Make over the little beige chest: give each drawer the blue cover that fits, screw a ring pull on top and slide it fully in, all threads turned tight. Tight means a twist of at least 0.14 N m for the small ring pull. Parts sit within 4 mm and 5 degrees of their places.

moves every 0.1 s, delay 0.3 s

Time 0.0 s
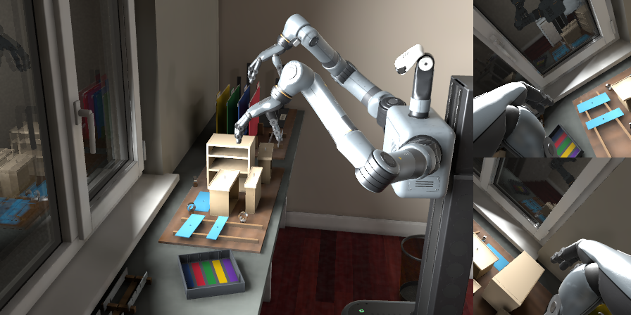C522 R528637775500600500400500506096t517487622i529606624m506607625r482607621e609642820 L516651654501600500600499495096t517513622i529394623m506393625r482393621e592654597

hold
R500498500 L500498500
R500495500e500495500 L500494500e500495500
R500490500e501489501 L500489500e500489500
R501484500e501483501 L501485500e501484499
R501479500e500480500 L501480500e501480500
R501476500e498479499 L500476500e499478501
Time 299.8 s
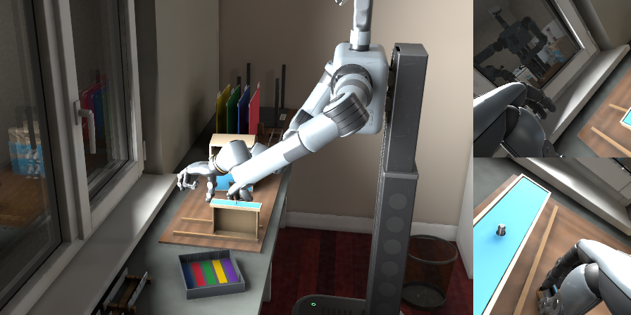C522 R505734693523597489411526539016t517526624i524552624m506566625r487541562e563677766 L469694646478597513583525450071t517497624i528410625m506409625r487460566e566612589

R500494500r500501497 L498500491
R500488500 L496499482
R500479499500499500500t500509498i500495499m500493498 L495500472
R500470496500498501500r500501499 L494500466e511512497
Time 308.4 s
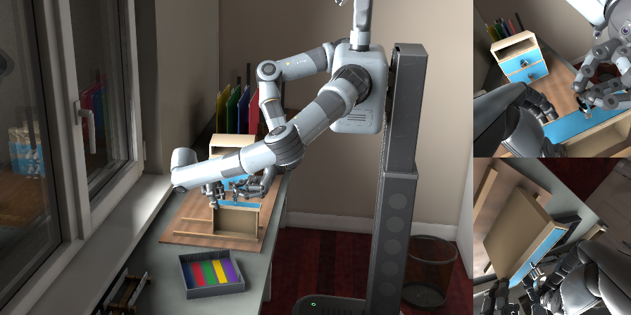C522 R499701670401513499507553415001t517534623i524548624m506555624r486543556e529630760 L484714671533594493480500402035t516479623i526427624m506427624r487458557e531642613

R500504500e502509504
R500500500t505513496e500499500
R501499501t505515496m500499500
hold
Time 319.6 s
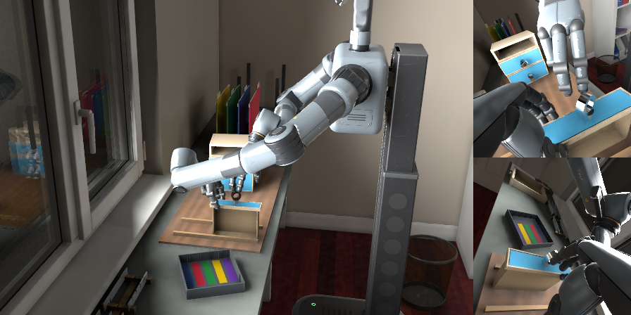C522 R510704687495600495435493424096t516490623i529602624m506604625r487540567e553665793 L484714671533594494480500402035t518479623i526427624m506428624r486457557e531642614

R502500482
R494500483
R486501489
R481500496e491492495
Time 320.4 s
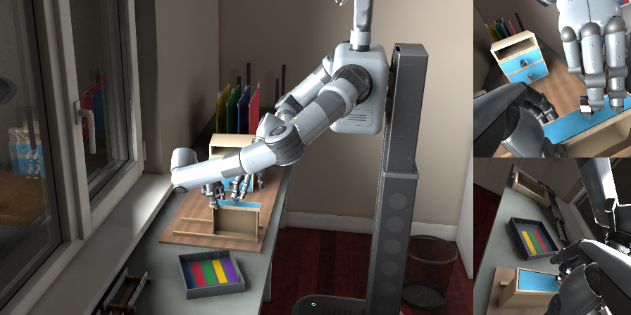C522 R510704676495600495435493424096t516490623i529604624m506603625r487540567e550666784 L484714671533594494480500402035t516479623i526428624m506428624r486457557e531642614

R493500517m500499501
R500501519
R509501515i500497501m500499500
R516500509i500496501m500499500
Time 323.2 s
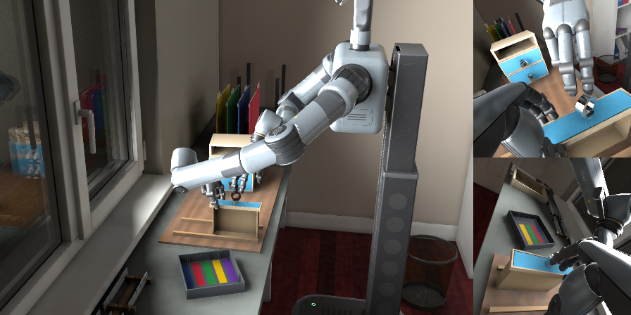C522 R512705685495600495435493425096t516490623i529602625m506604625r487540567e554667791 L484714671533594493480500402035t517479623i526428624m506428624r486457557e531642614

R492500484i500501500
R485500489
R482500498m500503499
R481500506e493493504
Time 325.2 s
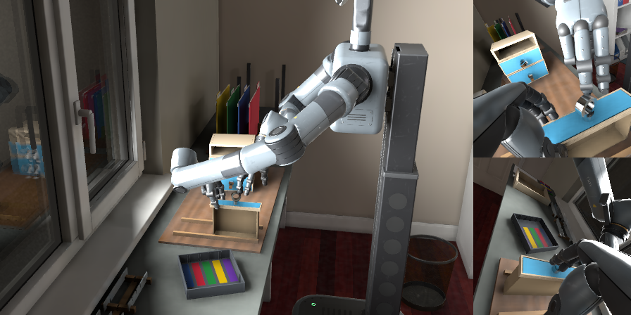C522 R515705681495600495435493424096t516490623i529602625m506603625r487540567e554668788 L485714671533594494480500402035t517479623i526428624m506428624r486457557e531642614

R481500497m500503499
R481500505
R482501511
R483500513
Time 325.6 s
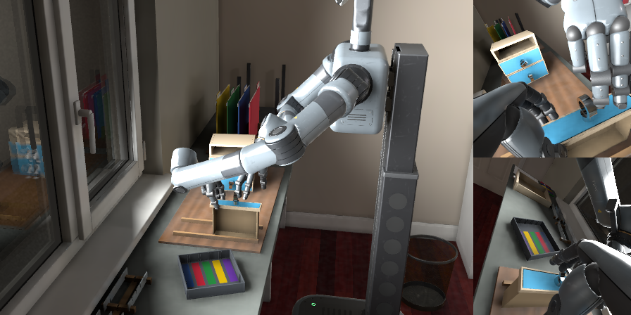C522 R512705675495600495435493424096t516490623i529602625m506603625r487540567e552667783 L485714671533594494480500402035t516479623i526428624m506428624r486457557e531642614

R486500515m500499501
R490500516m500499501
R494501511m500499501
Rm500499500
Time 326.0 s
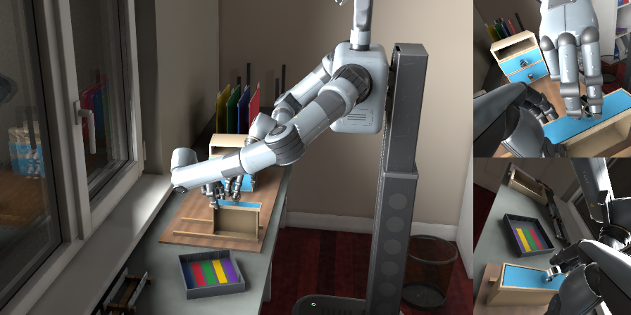C522 R504705679495600495435493424096t516490623i529602625m506606624r487540567e550665785 L485714671533594493480500402035t517479623i526428624m506428624r486457557e531642614

hold
R501500500
R500500500t500502501i500501500m500498500
R495500500t500508501m500492500
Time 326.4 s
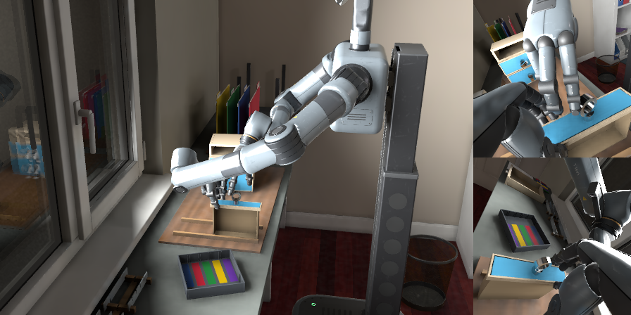C522 R501705683495600495435493424096t516490623i529604624m506604625r487540567e550664789 L485714672533594494481500402035t517479623i526427624m506428624r486457557e531642614

R490500498501499499500t500512501m500488500
R491500492m500488500
R495500487m500488500
R500500486501500500500m500488500
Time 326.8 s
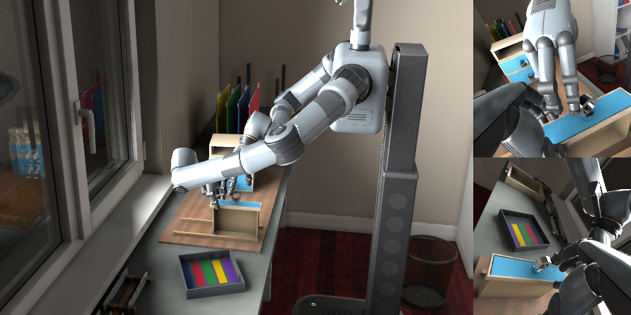C522 R500705683495600495435493424092t516494623i529604624m506599625r487540567e549663788 L485714671533594494481500402035t517479623i526427624m506428624r486457557e531642614

R504500486501500499500t500503498m500489500
R506500487t500507499m500495500
R507500488t500510500m500496500
R506500491501500500500t500499500i500497501m500499500
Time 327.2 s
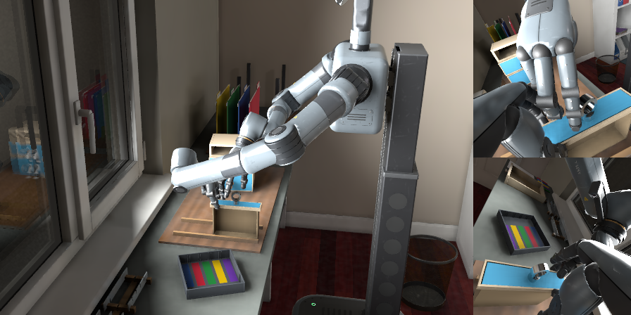C522 R498705679496600496435495424076t517503624i529605624m506585625r487540567e547663783 L485714671533594494481500402035t517479623i526427624m506428624r486457557e531642614

R504500495t500503500i499493501m500496499r500500499
R501500497501500499500t500508500i499490502m500493499r500500497
R499500497t501515499i499490501m500491498
R499500497r500500497
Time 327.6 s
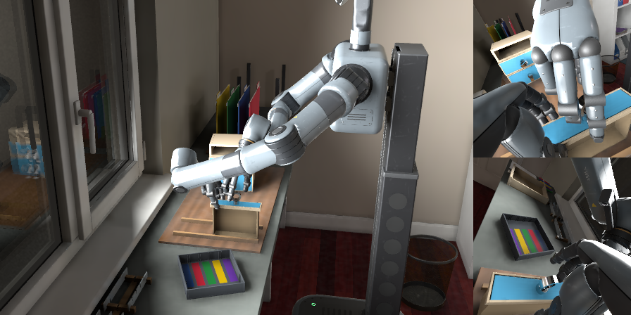C522 R501705674497600498435496424066t517509624i529603625m506579625r487540567e547663778 L485714671533594494481500402035t517479623i526427624m506428624r486457557e531642614

R499501497500500499500t501511498i500493500m500490498r500500497
R499501497501500499500t500508498i500493499m500490498r500500497
R499500497t500507499i500493500m500490499r500500497
R499500497501500499500t500506499i500495499m500490498r500500497
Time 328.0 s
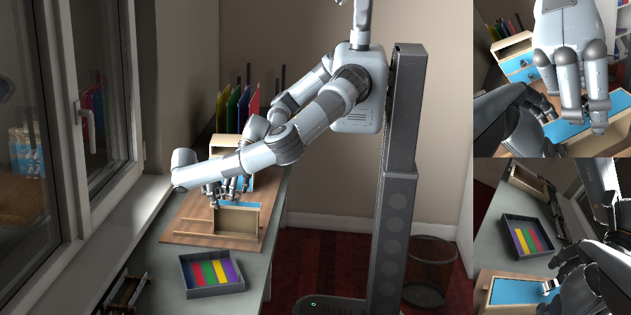C522 R500705673498600498435498424044t518522623i528591626m506574624r487540563e546663777 L485714671533594494480500402035t517479623i526427624m506428624r486457557e531642614

R499501497t499487502i499493499m500510501r500500506
Rt499485502m500512501
Rt499486502m500514501
Rt500495500m500504500
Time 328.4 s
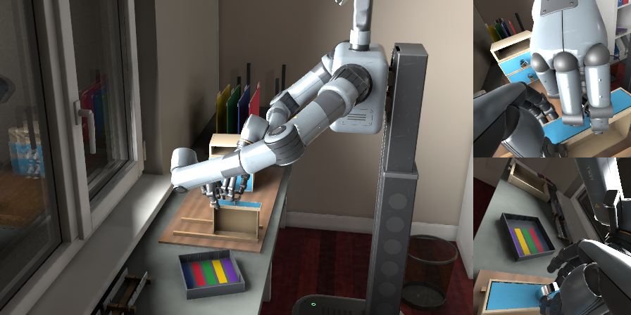C522 R499705671499600500435499424030t518529622i527583625m506568624r487540559e545662775 L485714671533594494480500402035t517479623i526427624m506428624r486457557e531642614

R499500500m500499500
R499500500500499500500t500505500i500498500m500497500
R499499499500494500500t500505500i500495500m500495500
R499499499500489500500m500495500
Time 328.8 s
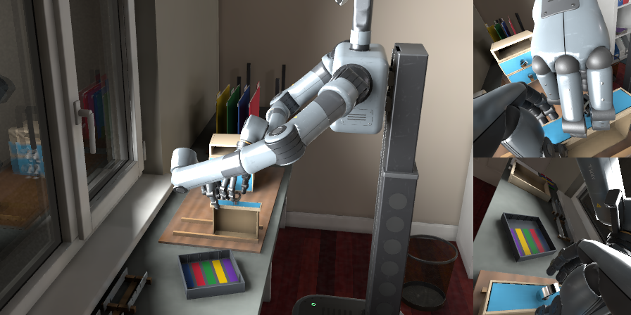C522 R500705671500600500435500424048t517515624i526579624m506581625r487540566e545662774 L485714671533594494481500402035t517479623i526427624m506428624r486457557e531642614

R500500500500482500500t500499500i500499500m500498500
R500500501500477500500t500504500i500499500m500499500
R499500500500475500500t500501500i500499500m500498500
R499500500500475500500t500505500i500498500
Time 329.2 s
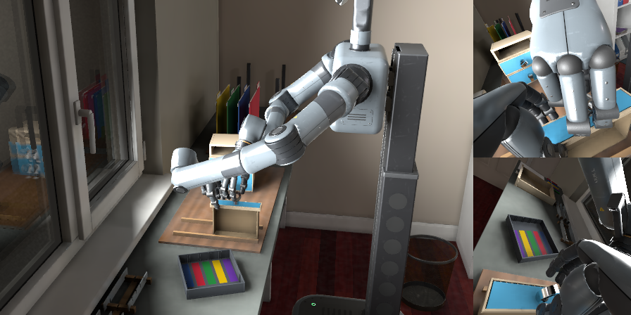C522 R499705671500600500445500417039t517519624i526574624m506575625r487540566e543659776 L485714671533594494481500402035t517479623i526427624m506428624r486457557e531642614

R500500500500477500500t500499500
R500500500500481500500t500499500
R501500500500488499500
hold
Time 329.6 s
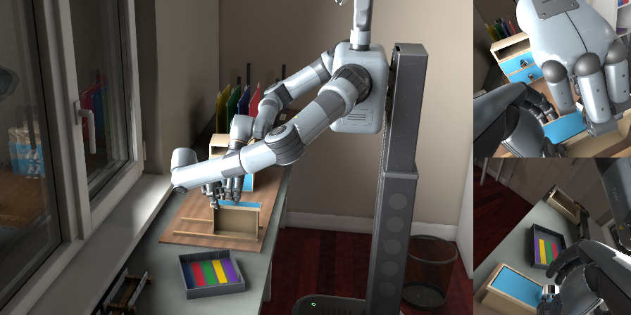C522 R499705671499600500479500402035t517522624i526573624m506573624r487540566e538651776 L485714671533594494480500402035t517479623i526427624m506428624r486457557e531642614

hold
hold
Rt500505500i500496500m500495500
hold
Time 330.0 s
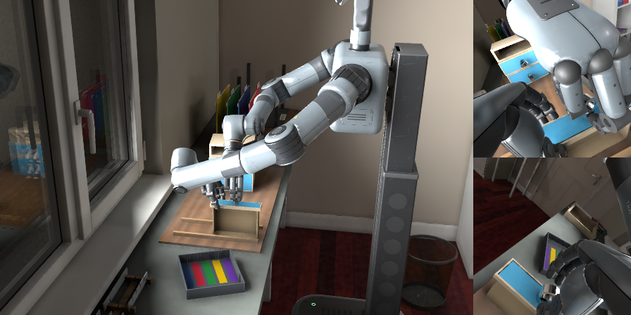C522 R499705671500600500493500400036t517520624i526573624m506573624r487540566e536649775 L485714671533594494480500402035t517479623i526427624m506428624r486457557e531642614

Rt500505500i500496500m500495500
Rt500505500i500496500m500495500
Rt500504500i500496500m500495500
Rt500504500i500496500m500495500
Rt500504500i500496500m500495500
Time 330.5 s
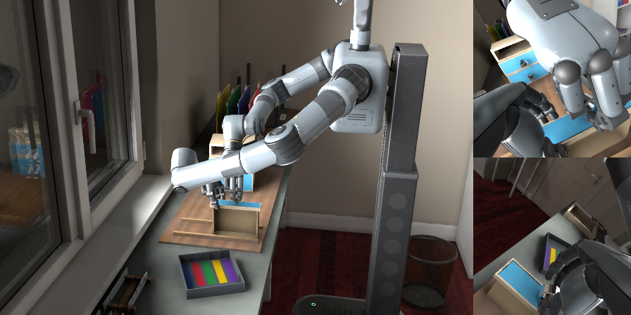C522 R499705671500600500493500400026t517525624i525568624m506568624r487540566e536650775 L485714671533594494480500402035t517479623i526427624m506428624r486457557e531642614

Rt500504500i500496500m500495500
Rt500505500i500496500m500495500
Rt500505500i500495500m500500499
Rt500501500i500495500m500501499
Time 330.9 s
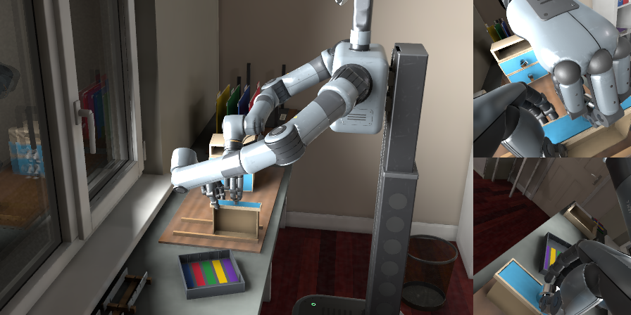C522 R499705671500600500493500400017t517530624i525564625m506562625r487540566e536650775 L485714671533594494480500402035t517479623i526427624m506428624r486457557e531642614

Rt500499500i500495500
Ri500495500
Rt501513496i500495498m500495498r500500499
Rt503526490i499489495m500489495r500500497
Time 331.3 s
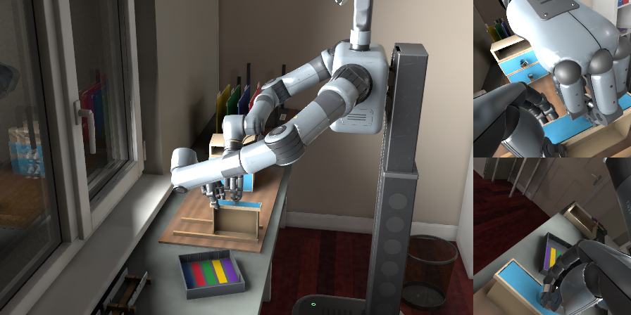C522 R499705671500600500493500400010t517533624i525558625m506562624r487540566e536650775 L485714671533594494480500402035t517479623i526427624m506428624r486457557e531642614

Rt505534484i499485492m500485493
Rt505528487i499485493m500487494r500500497
Rt506527488i499484493r500500497
R500498500t506527488r500500497
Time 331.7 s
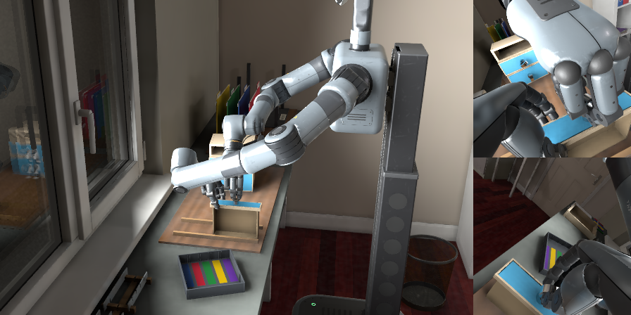C522 R499705671500600500493500400005t515537623i524557624m506559623r487540565e537650775 L484714671533594494480500402035t517479623i526427624m506428624r486457557e531642614

Rt506528487i499483493r500500497
Rr500500497 Lt502463487m500519492
hold
hold
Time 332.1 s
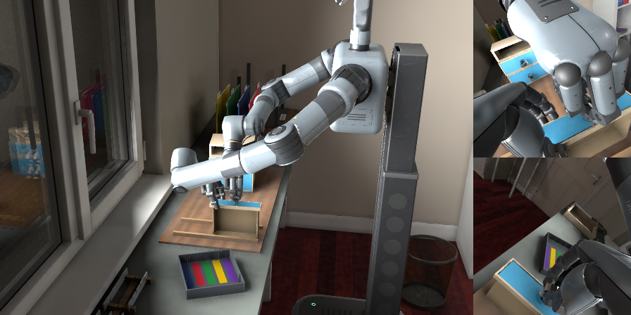C522 R499706671500600499493499400003t516538623i524557624m506558623r487540561e537650775 L484714671533594494481500402035t517479623i526427624m506428624r486457557e531642614

R500497501r500501498
hold
hold
Rr500502499
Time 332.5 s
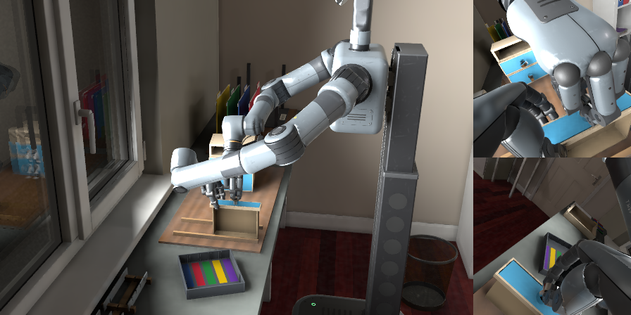C522 R499705671500600499493499400003t516538623i524557624m506558623r487540558e537650775 L484714671533594494481500402035t516479623i526427624m506428624r486457557e531642614

hold
Re496494501
R501499500e490481502
Re485469502
R501499500e485463501
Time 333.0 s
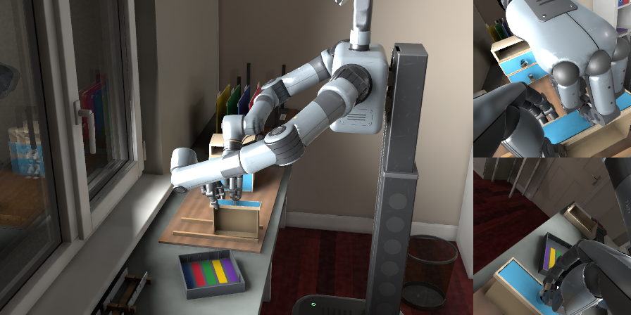C522 R499705671500600499493499400003t516538623i524557624m506558623r486543556e536649775 L484714672533594494481500402035t516479623i526427624m506428624r486457557e531642614

R501499501501500500500e486462497
R501499501e488462494
Re490461491
R501499500e492461487
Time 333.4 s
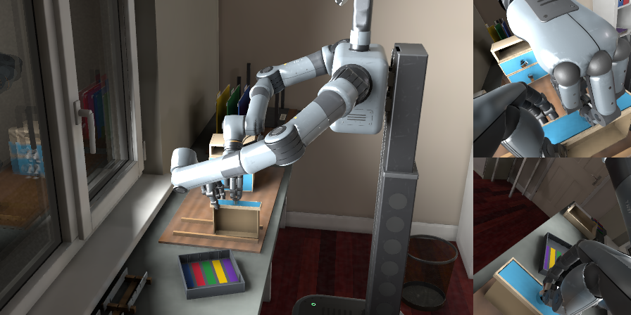C522 R499705671500600499493499400003t516538622i524557624m506558623r486543556e531638776 L485714672533594494481500402035t516479623i526427624m506428624r486457557e531642614

R501500500501501500500e495465487
R500500501501508500500e497472490
R500499501501515500500
R501499501501517500500
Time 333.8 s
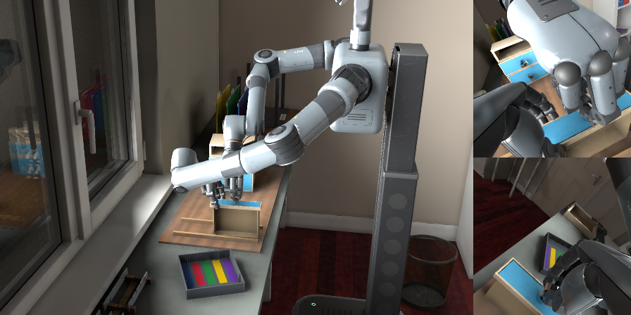C522 R499705671500600499493499400003t516538622i524557624m506558623r486543556e527622772 L485714672534594494481500402035t516479623i526427624m506428624r486457557e531642614

R501500501500518500500t507528487i499482492m500488494
R501499500500519500500
R500499500500519500500
R501499499500518500500e503517504
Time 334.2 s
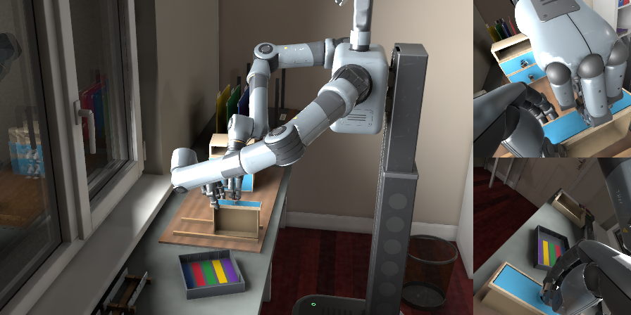C522 R499705671500600500472500404003t516538622i524558624m506558623r486543556e526616771 L485714672534594494481501402035t516479623i526427624m506428624r486457557e531642614

R501499500501518500500 Lt504464487m500519493
R501499500501519500500
R501498500500519500500
R501498500500519500500
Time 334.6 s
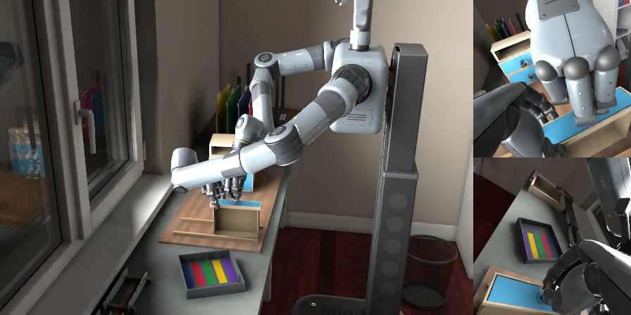C522 R499705671500600500447500415003t516538623i524558624m506558623r486543556e528626775 L485714672534594494481500402035t516479623i526427624m506428624r486457557e532642614

R501498500500518500500
R501499500500518500500
R501499500501519500500e502507490
R501498500501519500500
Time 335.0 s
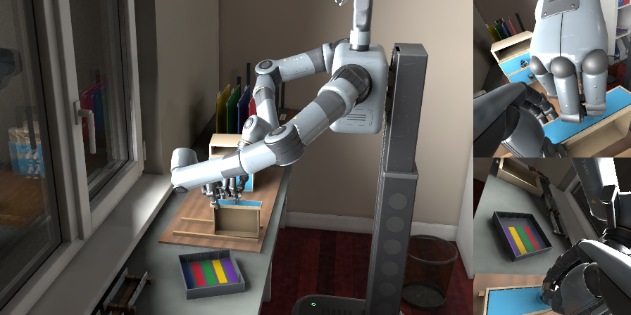C522 R499705671500600500426500433003t516538623i524557624m506558623r486543556e529632775 L485714672534594494481500402035t517479623i526427624m506428624r486457557e531642614

R501498499501518500500
R501499500500514500500
R501499500500509499500
R501499500501507499500
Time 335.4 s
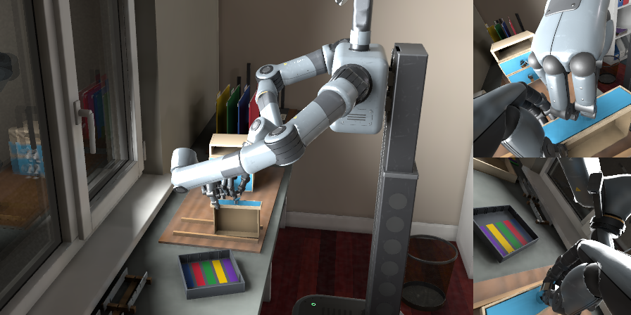C522 R499705671499600500411499455003t516538622i524557624m506560624r486543556e530636771 L485714672534594494481500402035t517479623i526427624m506428624r486457557e531642614

R502499500501507499500
R502499500500507500500
R501499500500507500500t508527487m500485492
R500500500500500500500 L500500500500500500500
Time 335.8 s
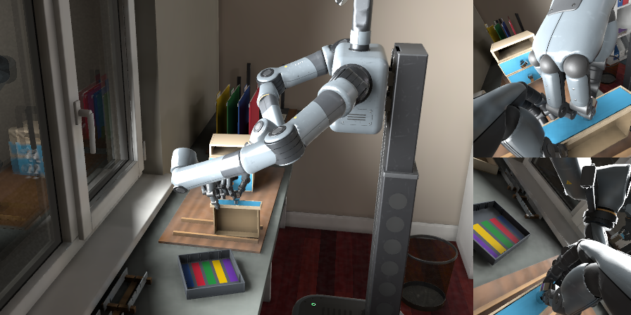C522 R499705671500600500405500469003t515538622i524557624m506560624r486543556e531639767 L485714672534594494480500402035t517479623i526427624m506428624r486457557e531642614

hold
hold
Rt504524489i499487494m500485493
hold
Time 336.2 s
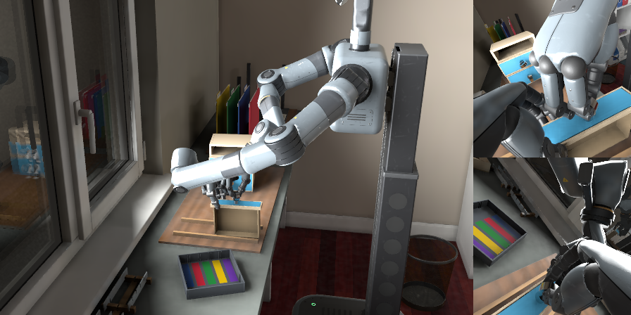C522 R498706671499600500404499471000t519541622i524554623m506559623r486543556e531640767 L485714672534594494480501402035t516479623i526428624m506428624r486457557e531642614

hold
R503497498500503499500
R504497498500508498500
R505497497500511498500
R504497497499511499500
